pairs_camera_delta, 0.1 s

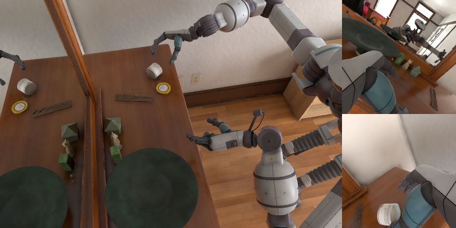R -42 -283 1276, -51 85 13, -77 -52 35, 94, tips 21 1 153, 30 115 155, 6 115 155. L 114 57 1018, -59 -33 74, 76 -54 37, 59, tips 21 -4 153, 21 -112 155, 9 -54 92. Camera 983, 0 -56 -83

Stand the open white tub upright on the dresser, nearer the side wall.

R: position x=-7 y=+10 z=+3 rotation rx=+0.1 ry=+0.0 rz=-0.1 grip=-5 thumb thumb_x=+0 thumb_y=+3 thumb_z=+0 index index_x=+0 index_y=-3 index_z=+0 middle middle_x=+0 middle_y=-4 middle_z=+0 | L: position x=+0 y=+0 z=+0 grip=-1 index index_x=-1 index_y=+0 index_z=+0 middle middle_x=+0 middle_y=+0 middle_z=+0
